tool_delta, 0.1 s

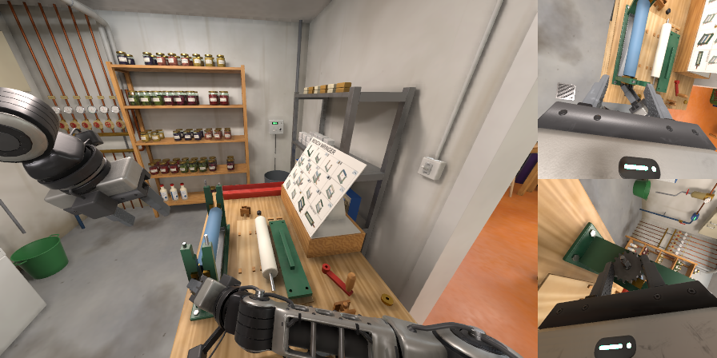R -162 423 283, -68 47 56, -62 -78 -10, 47. L -241 210 291, 14 88 46, 96 -23 15, 62. Base. Head 17 25. Camera 539, 0 42 91, 100 0 0

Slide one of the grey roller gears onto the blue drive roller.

R499500499499500501490 L500500500 B500500500
